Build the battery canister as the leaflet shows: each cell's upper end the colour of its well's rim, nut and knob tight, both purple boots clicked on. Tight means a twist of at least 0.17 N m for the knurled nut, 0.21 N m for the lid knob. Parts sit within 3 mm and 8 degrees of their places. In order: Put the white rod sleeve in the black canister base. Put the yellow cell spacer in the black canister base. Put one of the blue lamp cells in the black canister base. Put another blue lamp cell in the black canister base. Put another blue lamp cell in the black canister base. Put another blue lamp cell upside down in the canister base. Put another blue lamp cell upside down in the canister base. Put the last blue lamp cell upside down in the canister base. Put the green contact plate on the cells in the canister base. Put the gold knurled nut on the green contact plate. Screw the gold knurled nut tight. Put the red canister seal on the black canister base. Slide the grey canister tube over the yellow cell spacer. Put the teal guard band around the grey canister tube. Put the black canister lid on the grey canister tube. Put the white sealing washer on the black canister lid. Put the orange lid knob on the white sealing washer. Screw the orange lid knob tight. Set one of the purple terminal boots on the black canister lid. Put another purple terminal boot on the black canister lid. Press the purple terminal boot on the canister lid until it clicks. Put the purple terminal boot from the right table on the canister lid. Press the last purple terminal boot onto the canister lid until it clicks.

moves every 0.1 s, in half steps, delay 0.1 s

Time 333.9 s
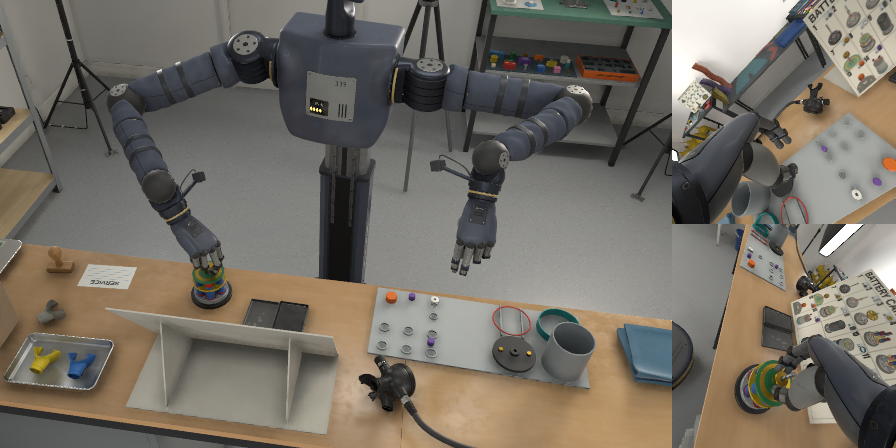C541 R432754498499600501578501437018t515529624i524561625m506562626r491541565l479539559e374694579 L572721473500600500527500596031t515476625i524430626m506430625r490460566l479461559e639672550

R499500501499576501500r499500497l501501497e502520520
R499502501499580501500
R499502501499584499500r500500497l500500498
R499500501500592500500r500501497l500500498
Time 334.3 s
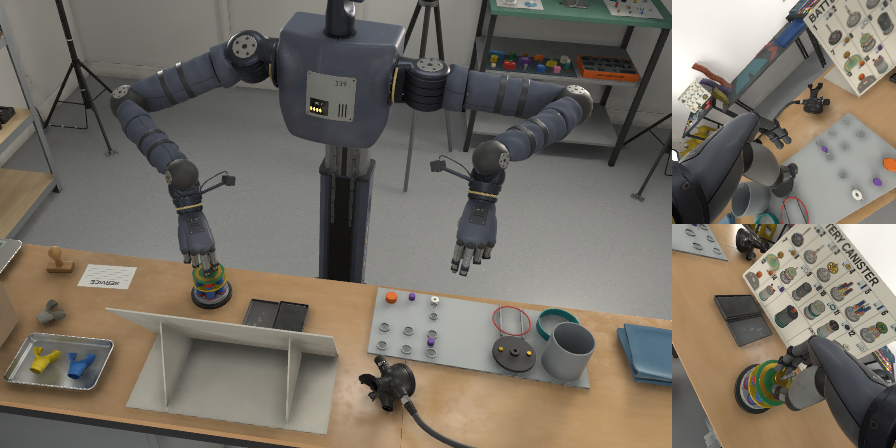C541 R432754498500600501529501404016t515529624i524560625m506561626r490541561l479540555e375698584 L572721472500600500527500596031t515476625i524430626m506430625r490460566l479461559e639672550

R500500500500600500500
R500500500499604501500i498494498r500501497l500501498
R500500503501596501500t500509498i499496499m500493498r500500498e553550434
R501500501501562501500t500503499i500499499m500498499r500500501l500500501
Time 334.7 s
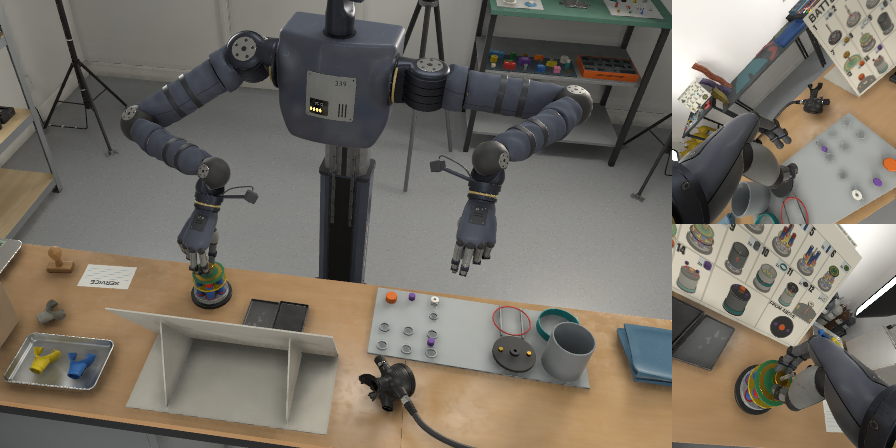C541 R432754498501600499457500410016t515529624i524560625m506561626r490541558l478540553e382710576 L572721472500600500527500596031t515476625i524430626m506430625r490460566l479461559e639672550

R501500501501516501500t500499500i500501500m500501500
R500502503501456501500t501498500i500503500m500502500
R500502503501410501500t501497500i500504500m500503500
R500500503501394499500t500496500i500505500m500505500
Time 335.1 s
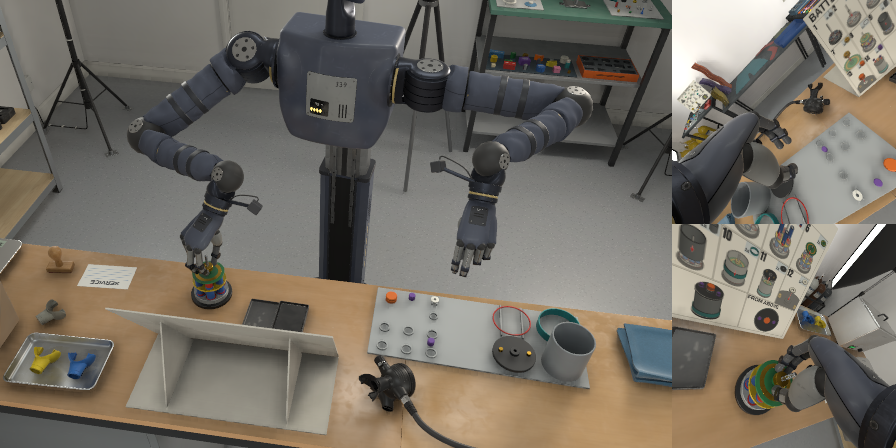C541 R432754497500600500446500416020t515527624i524562625m506563626r490541559l478540554e384711573 L572721472500600500527500596031t515476625i524430626m506430625r490460566l479461559e639672550

R500500503501394499500t500496500i500506500m500506499r500499503l500500502e456436550
R500498500500404500500t500499500r500498503
R500498497499414499500m500502499r500498503e479452513
R499498499500420497500r500500502l500500502
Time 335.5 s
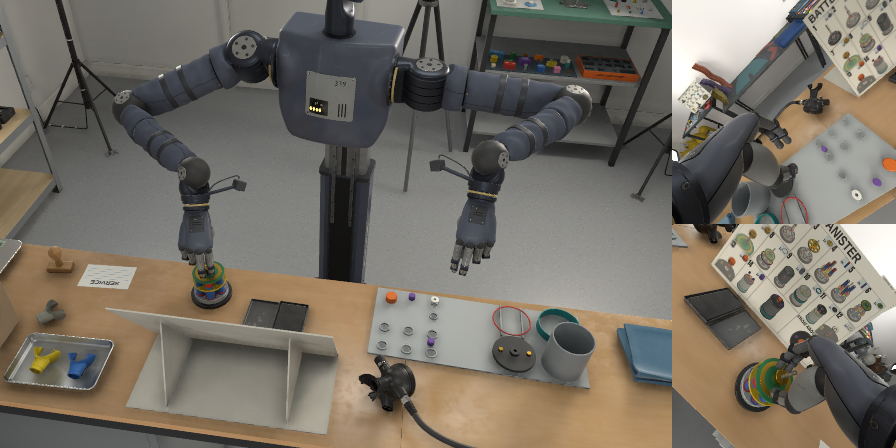C541 R432754498499600501520501402030t515523624i524569625m506569626r490540562l478540556e375699583 L572721473500600500527500596031t515476625i524430626m506430625r490460566l479461559e639672550

R499498499500424497500r500500502
R499498499500426497500r500500502
R499498499500422497500r500500502l501500501
R501500499499416499500
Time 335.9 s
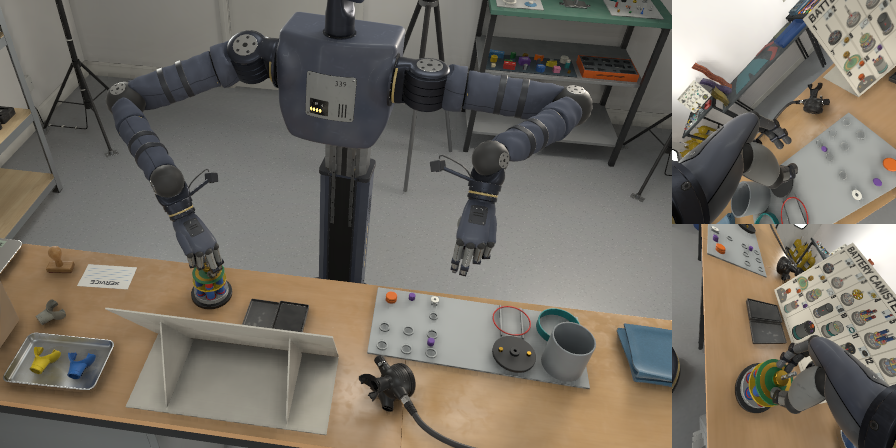C541 R432754498499600501571501430030t515524624i524569625m506570625r490539564l478540557e374694581 L572721473500600500527500596031t515476625i524430626m506430625r490460566l479461559e639672550

R501500499499410499500t500504500i499496500m500495500r500501501l501499502
R501498499500402500500
R501498499500406500500t500504500i500496500m500495500
R500498500500446500500t500503500i500496500m500495500
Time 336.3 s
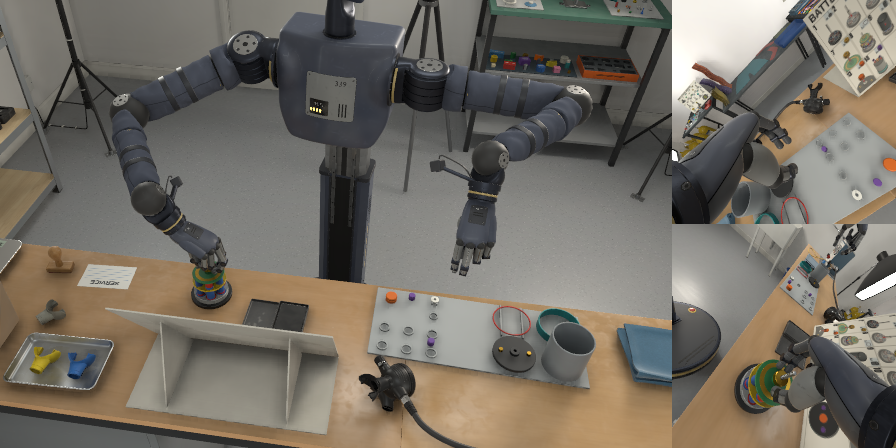C541 R432754498500600500600500492024t515527624i523567625m506566625r490540566l479539559e379697569 L572721472500600500527500596031t515476625i524430626m506430625r490460566l479461559e639672550

R500500500500498500500t500499500i500496500m500495500e500494494
R500502503501552501500i500496500m500495500e478490536
R500500503501586501500t500501500i500501500m500499500
R497500503500594500500t500507499i500499500m500498499
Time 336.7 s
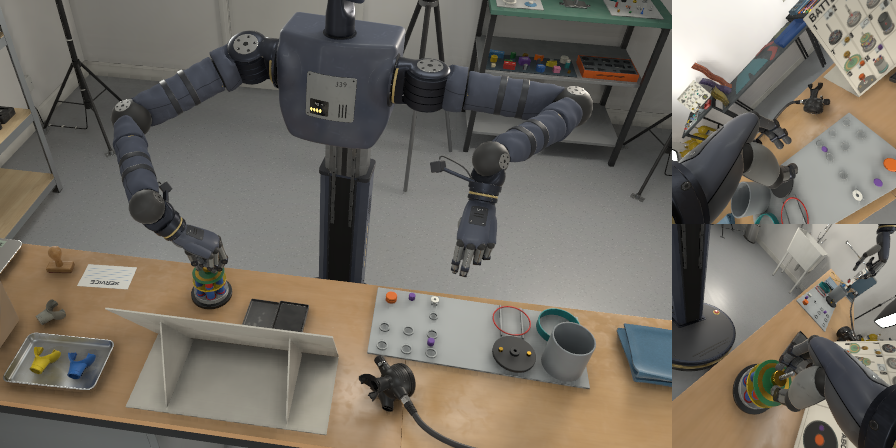C541 R432754497500600500600500497020t515526624i524563625m506561626r490540566l479539559e380697567 L572721472500600500527500596031t515476625i524430626m506430625r490460566l479461559e639672550

R497500500497592500500t501513497i499497498m500496497r500500497l500500497
R500500500499584499500t501515496i499493498m500492496e483496550
R501500501500578500500t501513496r500500497l501500497e492512539
R501500501499576501500m500491497r500500497l501501498
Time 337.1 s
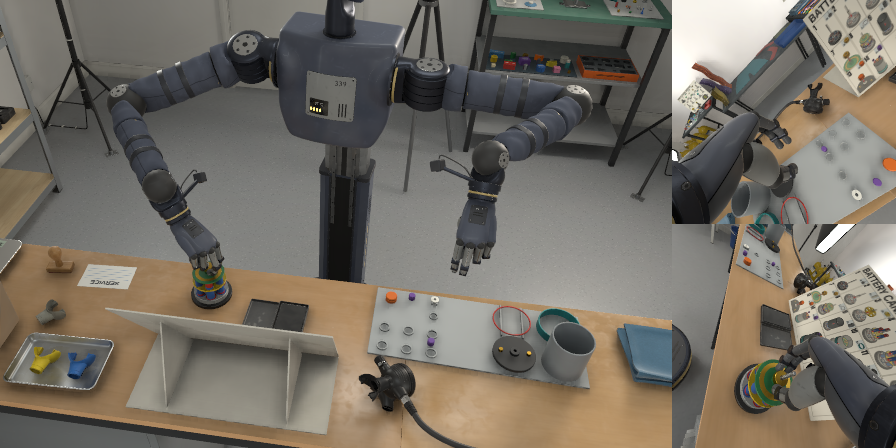C541 R432754498500600500576500435018t515529624i524562625m506562625r490540564l479539557e374695580 L572721472500600500527500596031t515476625i524430626m506430625r490460566l479461559e639672550

R501500501499578501500t502513497r500500497l501501498
R501500501500580500500l500500498
R500500500500584500500r500500497l500500498
R501500501499594501500
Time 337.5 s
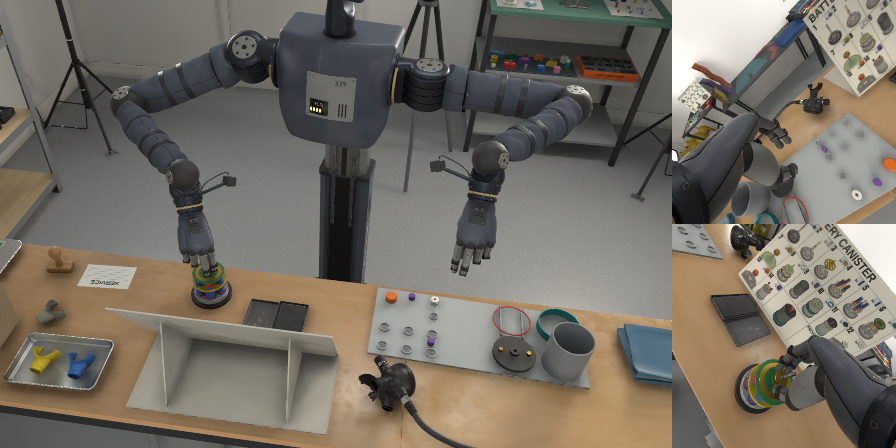C541 R432754498500600501526501403017t514529624i524562625m507562626r490540561l479540555e375699584 L572721472500600500527500596031t515476625i524430626m506430625r490460566l479461559e639672550

R501500501499602501500r500501497l500501498
R501500499499604501500
R503500500501590501500t501508498i499496499m499495498r500500499l500500499
R501500501501554501500t500502500i500499500m500499500r500499501l500499501
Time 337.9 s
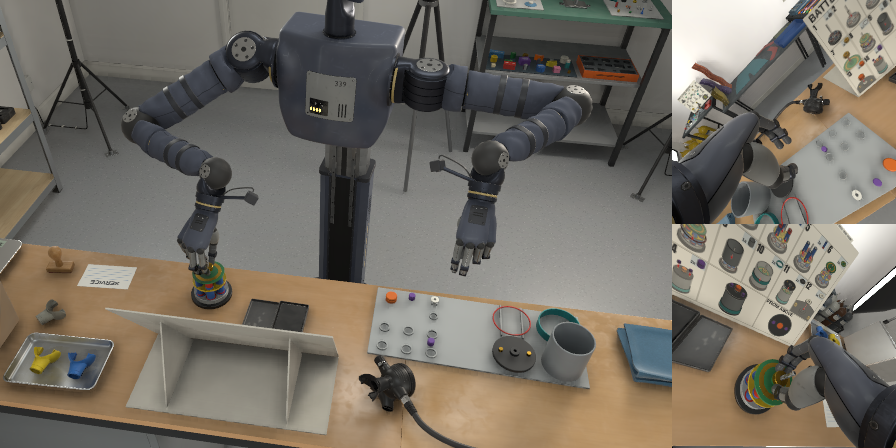C541 R432754498501600499453500412017t515529624i524562625m507562626r490541557l479541552e383711575 L572721472500600500527500596031t515476625i524430626m506430625r490460566l479461559e639672550

R501500501501520501500t500499500i500501500m500501500
Rt501498500i500503500m501503500
R501500501501500501500t501497500i500504500m500504500
Rt501496500i500505500m500506500r500500501l500500501
